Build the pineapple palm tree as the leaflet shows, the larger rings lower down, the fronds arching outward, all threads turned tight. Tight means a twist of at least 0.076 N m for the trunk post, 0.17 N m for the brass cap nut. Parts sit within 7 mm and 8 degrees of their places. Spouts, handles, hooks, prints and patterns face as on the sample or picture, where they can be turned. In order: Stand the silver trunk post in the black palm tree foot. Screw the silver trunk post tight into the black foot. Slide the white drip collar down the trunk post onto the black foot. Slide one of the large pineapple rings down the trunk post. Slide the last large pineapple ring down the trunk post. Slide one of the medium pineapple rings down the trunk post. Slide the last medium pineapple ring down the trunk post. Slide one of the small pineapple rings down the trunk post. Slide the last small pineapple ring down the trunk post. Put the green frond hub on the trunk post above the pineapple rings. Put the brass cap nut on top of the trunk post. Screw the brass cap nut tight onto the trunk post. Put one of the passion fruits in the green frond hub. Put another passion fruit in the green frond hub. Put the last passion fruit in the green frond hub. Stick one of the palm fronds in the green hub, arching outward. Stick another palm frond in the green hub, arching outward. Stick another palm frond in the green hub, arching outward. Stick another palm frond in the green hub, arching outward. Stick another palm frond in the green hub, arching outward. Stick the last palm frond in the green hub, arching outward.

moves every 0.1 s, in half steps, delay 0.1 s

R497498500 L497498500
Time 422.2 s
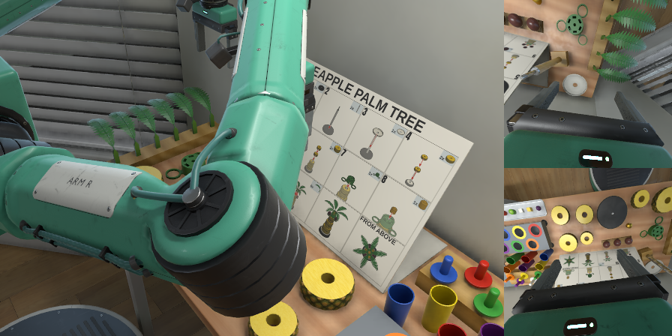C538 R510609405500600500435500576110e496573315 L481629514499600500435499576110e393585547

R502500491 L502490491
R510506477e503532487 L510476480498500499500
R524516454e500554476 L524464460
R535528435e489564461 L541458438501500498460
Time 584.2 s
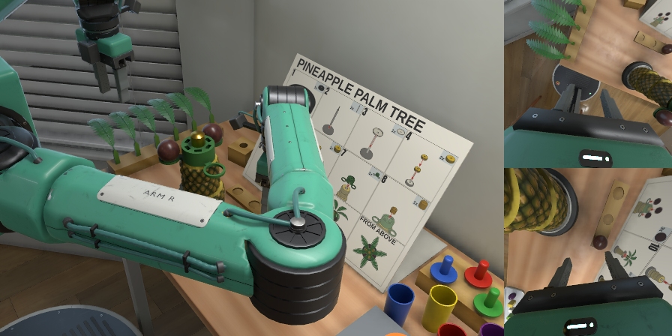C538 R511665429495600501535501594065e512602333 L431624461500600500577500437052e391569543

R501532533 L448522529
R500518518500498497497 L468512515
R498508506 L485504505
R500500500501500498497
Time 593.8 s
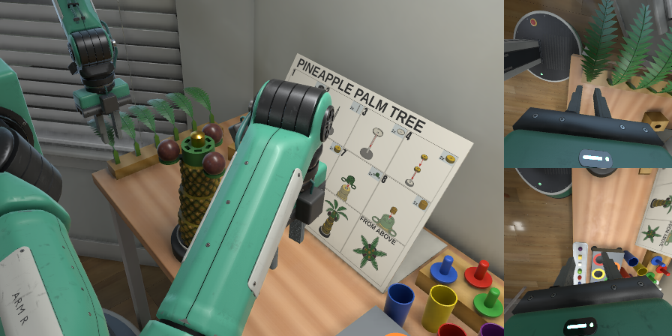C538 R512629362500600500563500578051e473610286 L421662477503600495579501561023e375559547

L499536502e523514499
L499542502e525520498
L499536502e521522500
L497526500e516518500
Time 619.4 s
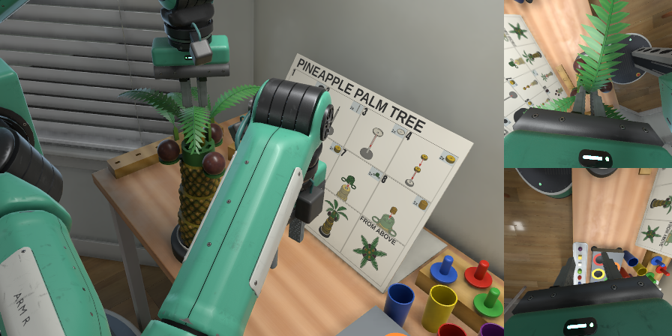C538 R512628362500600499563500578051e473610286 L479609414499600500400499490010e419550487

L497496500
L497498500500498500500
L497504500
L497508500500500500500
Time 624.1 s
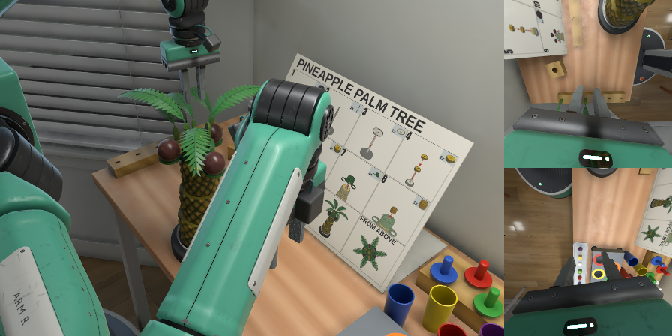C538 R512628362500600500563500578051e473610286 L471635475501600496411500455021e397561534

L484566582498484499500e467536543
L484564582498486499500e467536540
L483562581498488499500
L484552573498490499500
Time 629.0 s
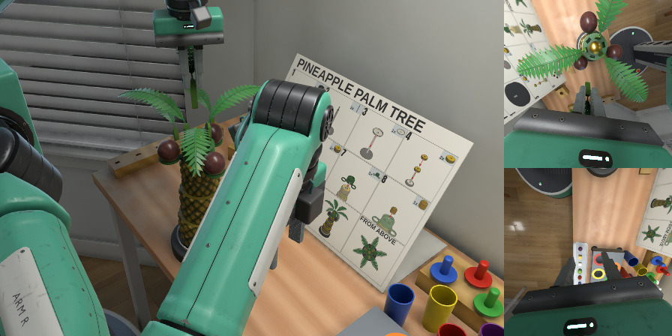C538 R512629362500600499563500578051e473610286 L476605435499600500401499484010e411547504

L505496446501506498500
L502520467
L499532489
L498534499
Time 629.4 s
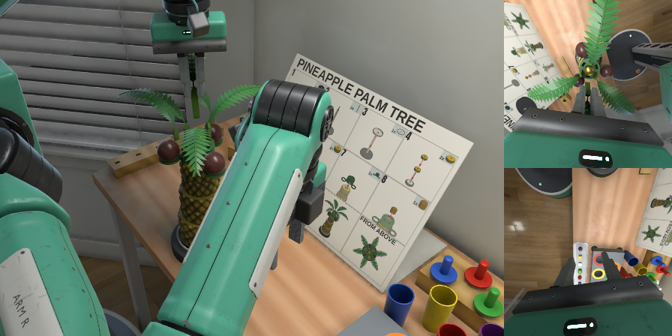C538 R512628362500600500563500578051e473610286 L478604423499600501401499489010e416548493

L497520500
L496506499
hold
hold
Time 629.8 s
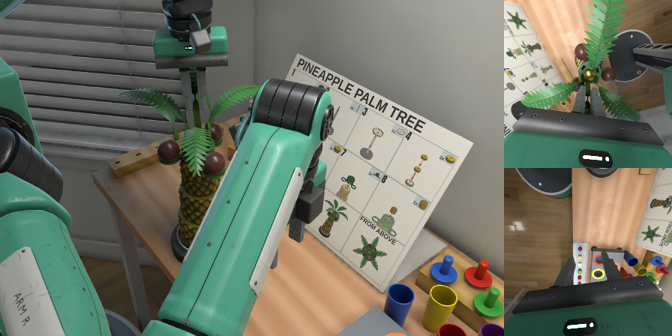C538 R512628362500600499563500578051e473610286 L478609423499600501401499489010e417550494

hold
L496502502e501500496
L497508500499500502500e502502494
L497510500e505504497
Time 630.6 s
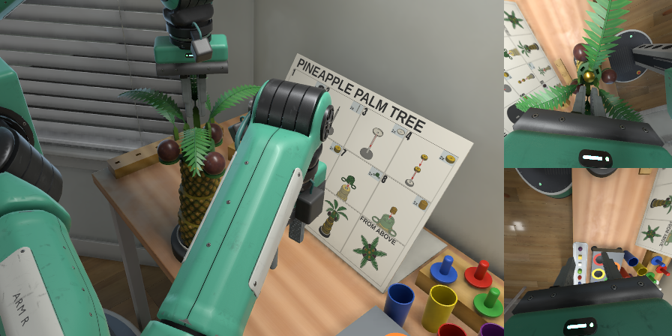C538 R512628362500600500563500578051e473610286 L478612423499600500401499489010e417550494

L497508500
L496510499
L497510500
L497508500
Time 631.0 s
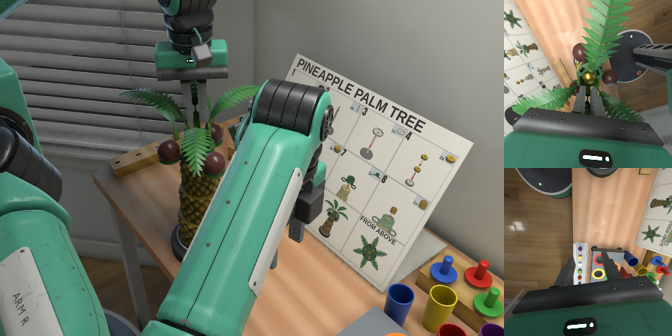C538 R512628362500600499563500578051e473610286 L478614423499600500401499489010e418551495

L497504500500500500500
hold
hold
L497500500500500500510
L497500500500500500504
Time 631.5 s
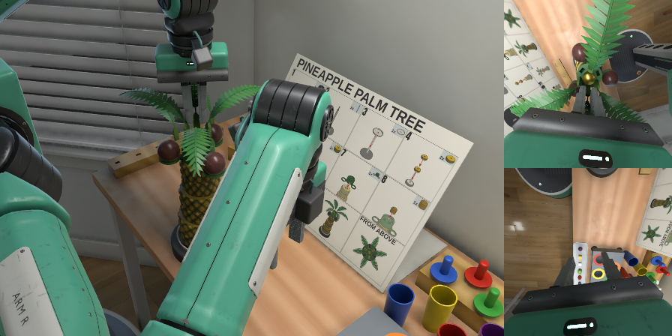C538 R512628362500600500563500578051e473610286 L478615423498600500401498489010e418551495

hold
hold
hold
hold
L497490497
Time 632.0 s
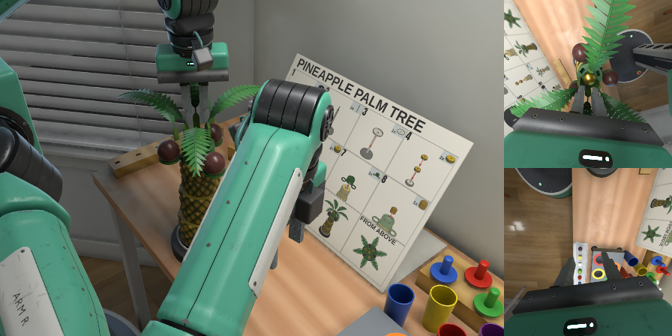C538 R512628362500600499563500578051e473610286 L478615423498600500401498489014e418551494

L497480495
L497476495500500497500
L497478495
L493486496
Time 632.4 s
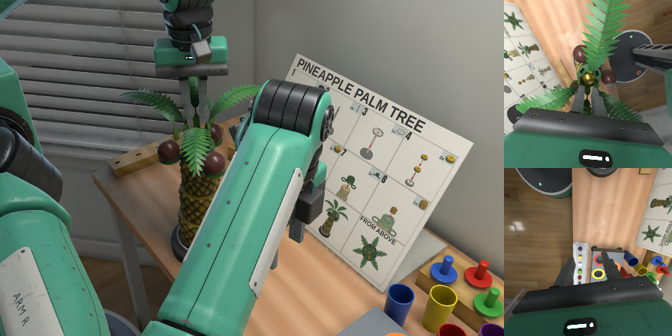C538 R512628362500600500563500578051e473610286 L478611422499600500401499489014e418550494

L490494499
hold
hold
L496498499500500500486
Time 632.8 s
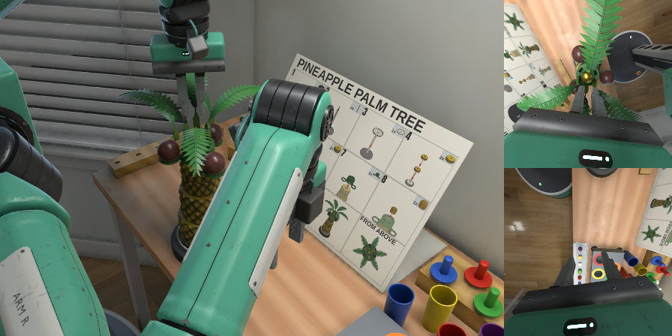C538 R512628362500600499563500578051e473610286 L477610421499600500401499489014e417549494

hold
hold
hold
L497500500
L497510500
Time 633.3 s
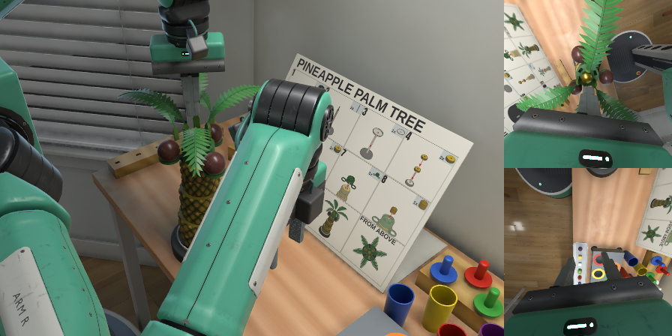C538 R512628362500600499563500578051e473610286 L477610421499600500401499489000e417549494

L497520500
L497524500
L497524500
L497516500
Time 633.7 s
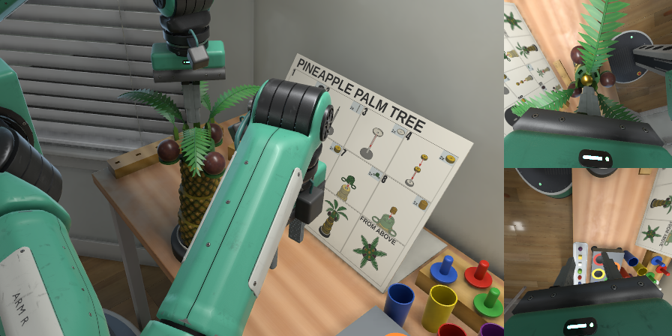C538 R512628362500600500563500578051e473610286 L477614421499600500401499489000e418551494

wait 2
L497502500
L497496500
L498480499
L497460497e492484488
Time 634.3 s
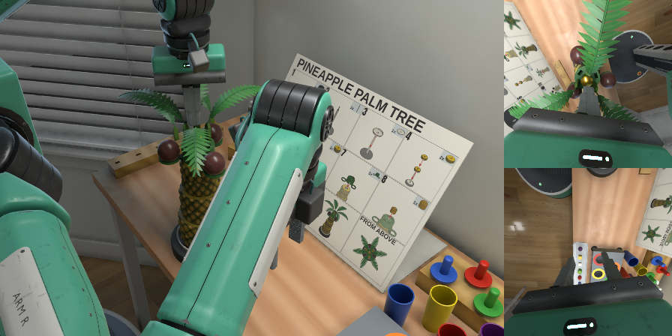C538 R512629362500600499563500578051e473610286 L477615421499600500401499489000e418551494

L495444503500498500500
L495436514
L497436543500496500500
L495446570500492500522
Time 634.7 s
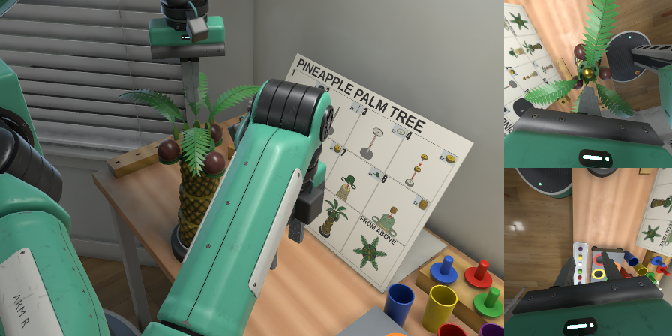C538 R512628362500600500563500578051e473610286 L477602423499600500401499488000e415547493

L495466591498490499500
L492486600498490499500e467498565
L494504601498488499500e467504565
L494516598498486499500e470512564
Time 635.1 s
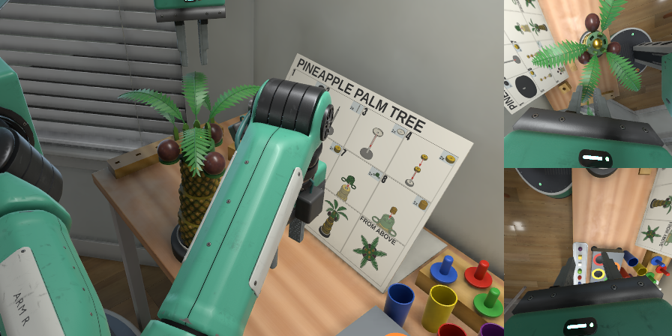C538 R512628362500600499563500578051e473610286 L477597443500600499402500481022e408545506

L494528598499486502500e472520563
L494536595499486502500
L495546591498484499500
L496554587498484499500
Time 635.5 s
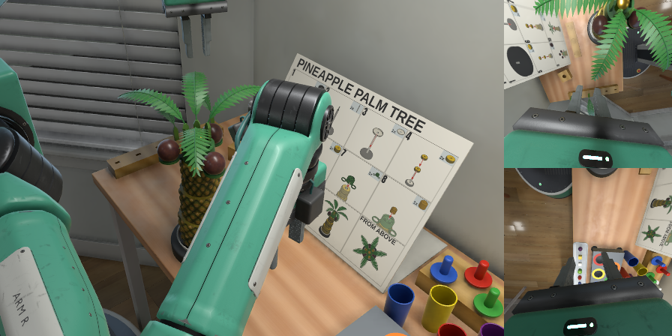C538 R512628362500600500563500578051e473610286 L476604464500600498405499470022e401549520

L496558584498484499500
L497562580498484499500
L497566577500486500500e480532541
L495568575498486499500e481532537
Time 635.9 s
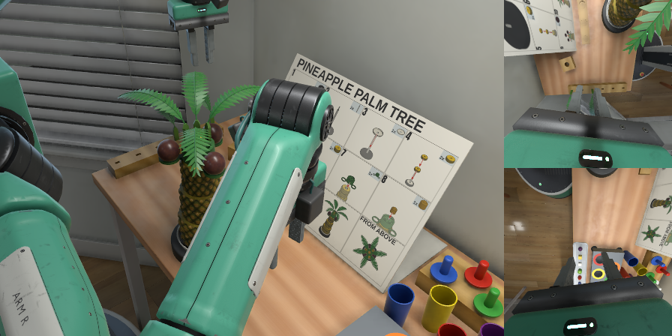C538 R512628362500600500563500578051e473610286 L476617482501600496409499459022e395557532

L495568573498486499500e481536537
L496572571498486499500e485542535
L497574570498486499500e486540531
L497578567498486499500
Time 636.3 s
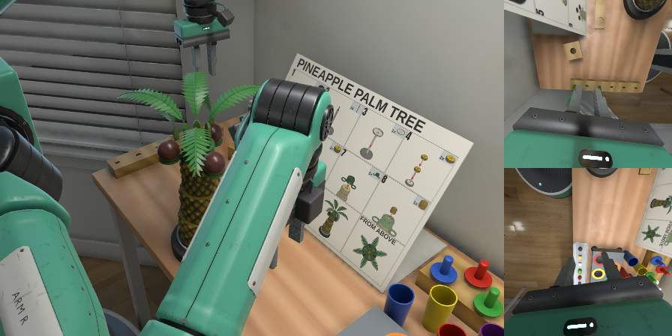C538 R512628362500600500563500578051e472610286 L476633498502600495414499449022e391564541

L496580563500488500500
L495580560501490498500
L498574551500492497500
L499566544498492499500
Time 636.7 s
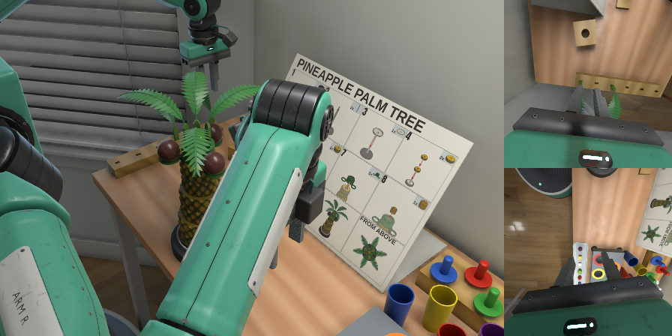C538 R512628362500600500563500578051e472610286 L475651512503600495419499442022e388574547

L498552533e502526507
L497536521501498498500
L496516510501498498500
hold
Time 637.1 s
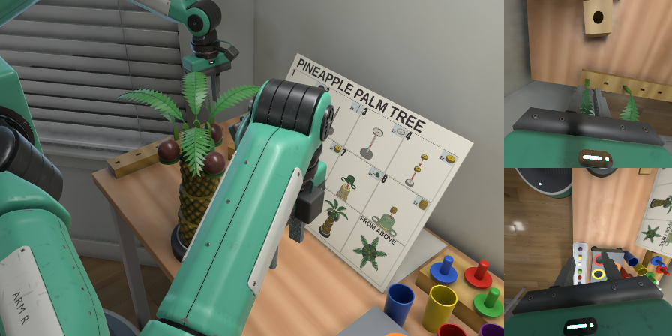C538 R512628362500600500563500578051e472610286 L476662518504600495420500439022e387580549

hold
L497498500
L497500500
L497512500
L498524499
L500536500
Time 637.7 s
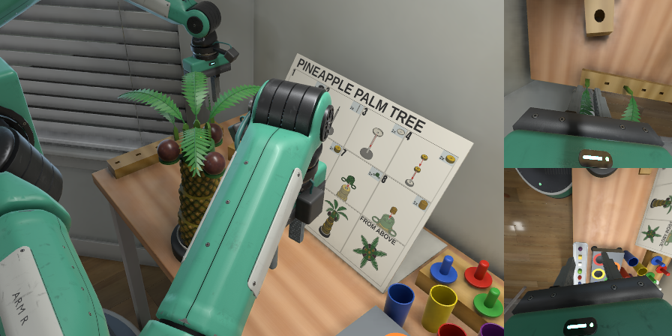C538 R512628362500600500563500578051e472610286 L475663518504600495421500439022e387581549

L499542502
L497536500
L497524500500500500478
L497510500
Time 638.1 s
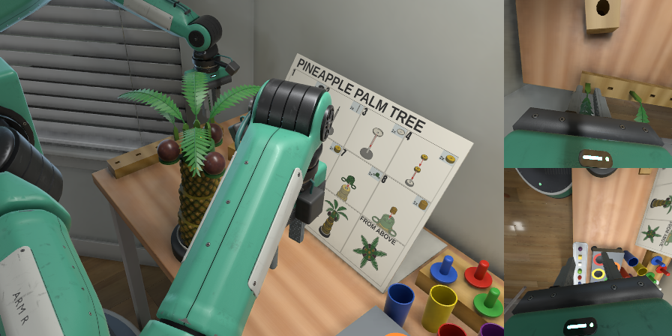C538 R512628362500600499563500578051e472610286 L476671518504600495421500439022e389586550

L498502499
hold
L497498500
L497484500
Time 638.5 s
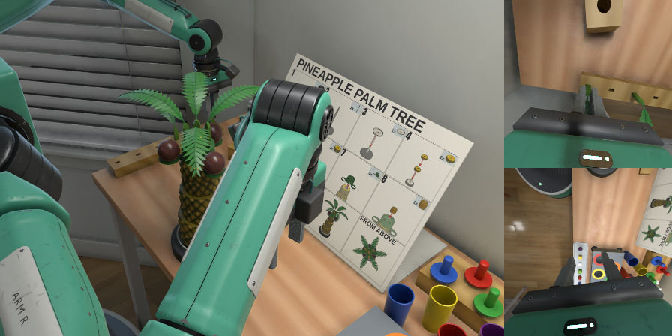C538 R512628362500600500563500578051e472610286 L476673519503600495421500439010e389587550

L496466502
L497452500500502500500e495472496
L501448496500504500500
L517450478500512500500
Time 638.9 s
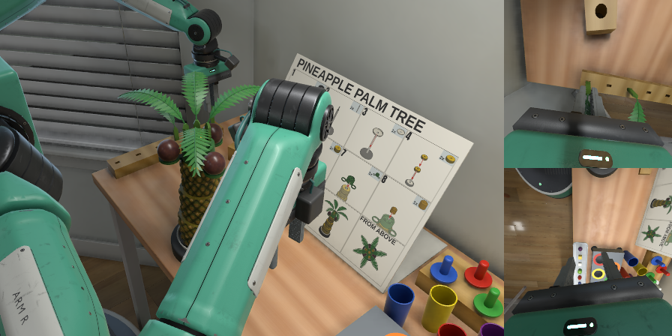C538 R512628362500600499563500578051e472610286 L476665519503600495420500440010e388583550

L533450460500522500500
L537446442502530501500
L535438432502538501500
L528432426501544498500e541474459
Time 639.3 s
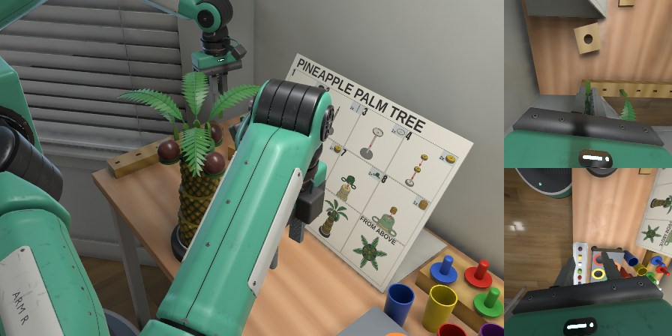C538 R512629362500600499563500578051e472610286 L483654509502600494410499456010e394580545

L521430425501548498500e540472458
L516432424500552500500e537476458
L512434423500554500500
L509434423503558500500
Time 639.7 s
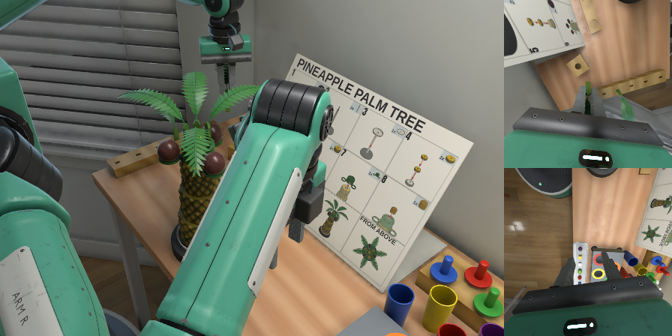C538 R512628362500600499563500578051e472610286 L488639492500600494400499492010e402573536

L509432423503562500500
L508434424500562500500
L505436425500564500500e534482450
L504436426501564498500e531476447
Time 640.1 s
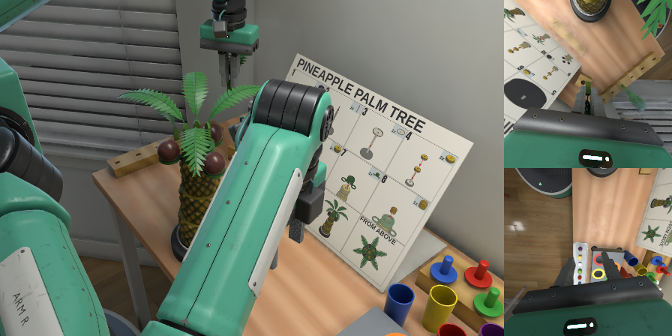C538 R512628362500600499563500578051e473610286 L490625475497600496407499538010e410569526

L501436426501564498500e528478447
L498440426501564498500e526484449
L495442427501564498500e525486447
L493444430501564498500e522486448
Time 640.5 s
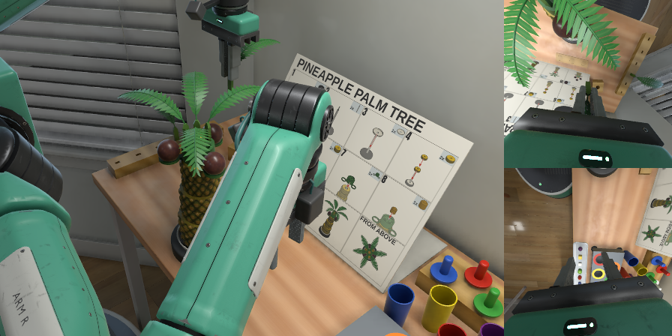C538 R512628362500600499563500578051e473610286 L491612459497600499436499577010e415564515

L492444437501564498500e518486452
L490442448500564497500e514484459
L489440458498564499500e510484464
L482442463498564499500e506486468
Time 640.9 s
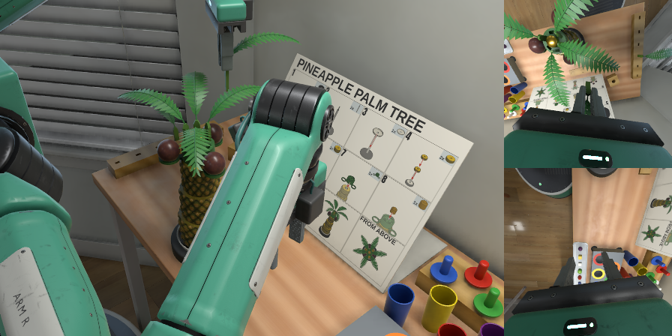C538 R512628362500600500563500578051e473610286 L490600446498600500480500598010e419560506

L477448456501562498500e502482467
L476470439501552498500e500470457
L476492421501544498500e507478450
L479520412498534499500e518502452
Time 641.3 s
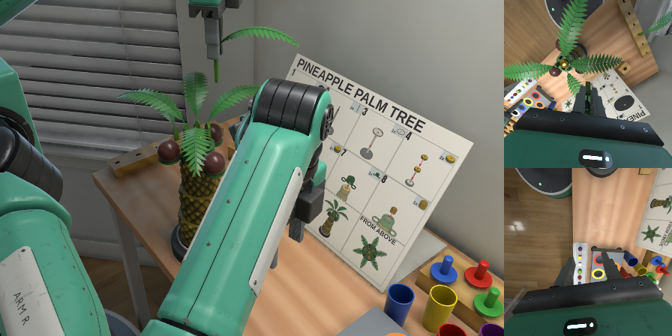C538 R512628362500600499563500578051e473610286 L485591434498600501523499597010e419555498

L482542415498526499500e524518457
L486556437498518499500e524524470
L490560462498510499500e520528486
L492552482e515526498
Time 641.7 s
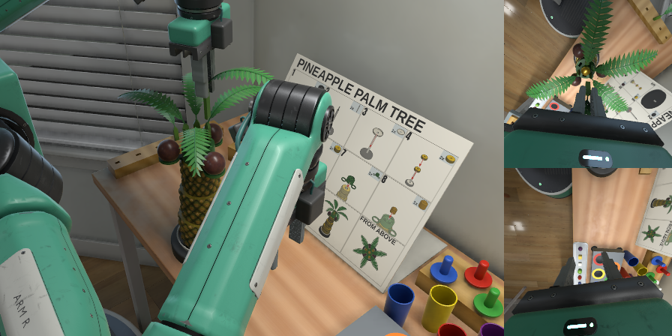C538 R512629362500600500563500578051e473610286 L483601418499600501540500592010e423557490

L494540495e511518499
L497522500500500500500
hold
hold
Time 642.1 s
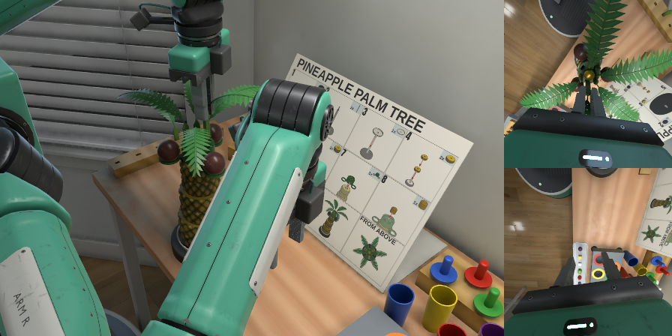C538 R512628362500600499563500578051e473610286 L482609417499600500541500591010e425561490

hold
L497500500
L497504500
L497508500498500499500
L497510500
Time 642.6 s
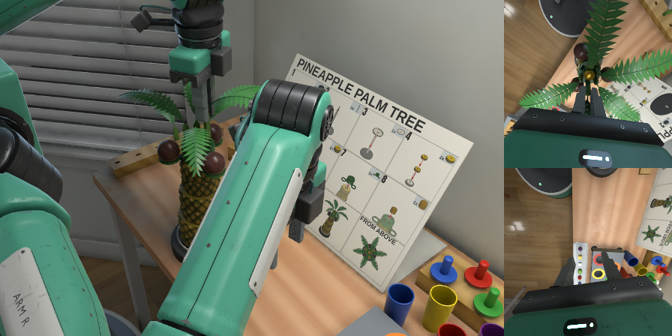C538 R512628362500600500563500578051e473610286 L482609416499600500541500591010e425561490

L497510500
L497508500
L497508500500498497500
L497510500
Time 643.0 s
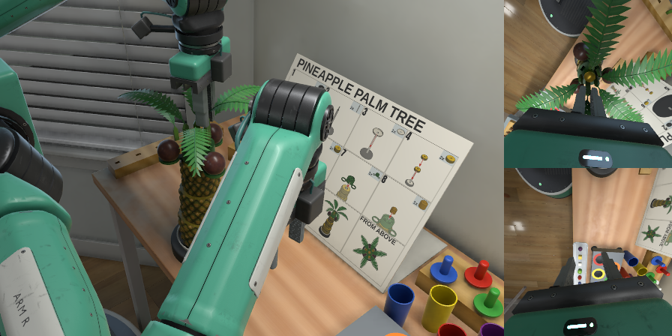C538 R512628362500600499563500578051e473610286 L482612416500600500540500591010e425562491

L497510500
L497510500
L497510500
hold
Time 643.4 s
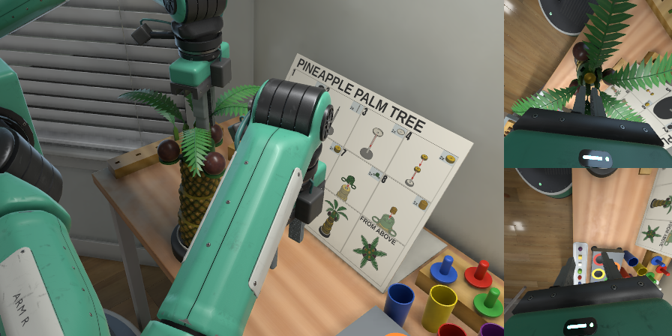C538 R512628362500600499563500578051e473610286 L482614416501600500540500592010e425563492

hold
hold
L497500500500500500510
L497500500500500500504
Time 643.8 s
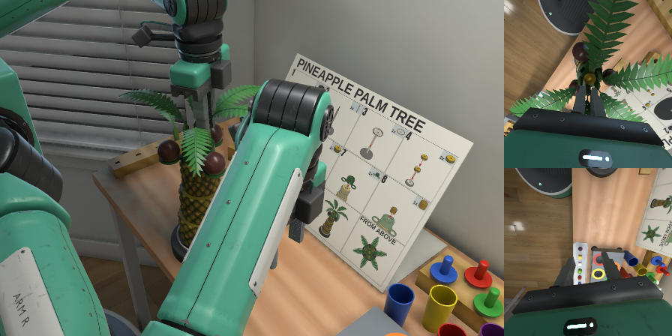C538 R512628362500600499563500578051e473610286 L482615416501600500540500592011e426564492

hold
hold
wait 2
L494490500
L490480502502500501500
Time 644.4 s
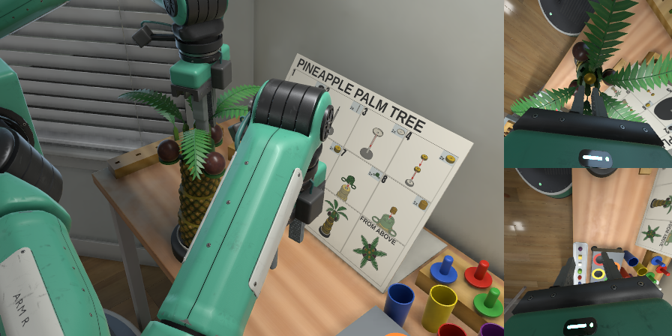C538 R512628362500600499563500578051e473610286 L482615416500600500540500592014e426564492

L489476504
L492478503
L495486506
L498494509
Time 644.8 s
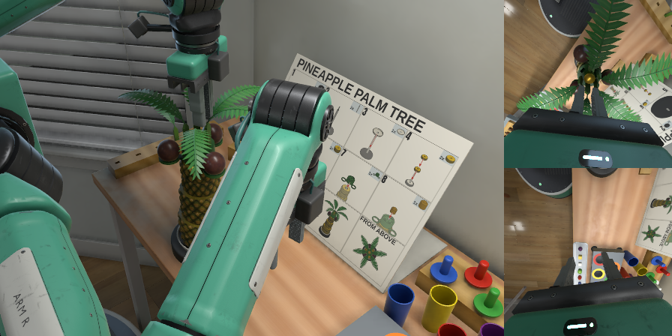C538 R512628362500600500563500578051e473610286 L481611417500600500540500592014e425562492

hold
hold
L496498499500500500486
hold
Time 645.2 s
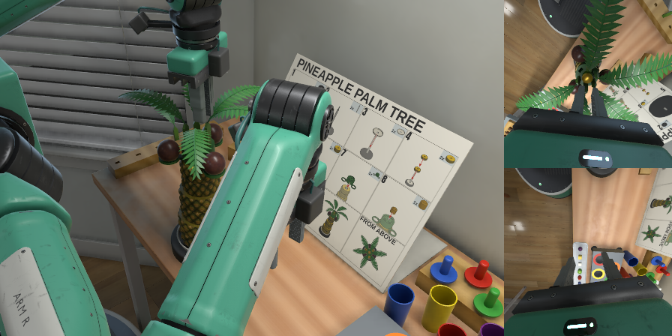C538 R512628362500600499563500578051e473610286 L481610418500600500540500592014e425562493

L497498500
hold
L497500500
L497510500
L497520500
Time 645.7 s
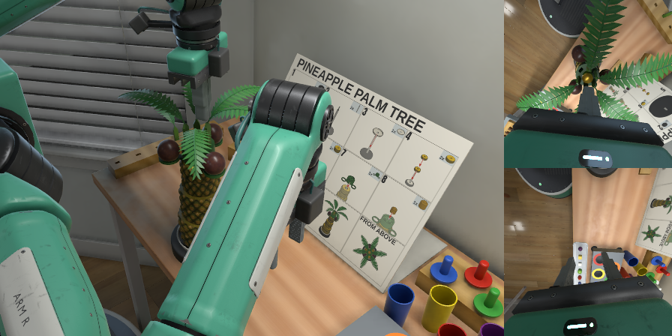C538 R512628362500600499563500578051e473610286 L481610418500600500540500592000e425562493

L497524500e504508498
L497522500
L497514500
hold
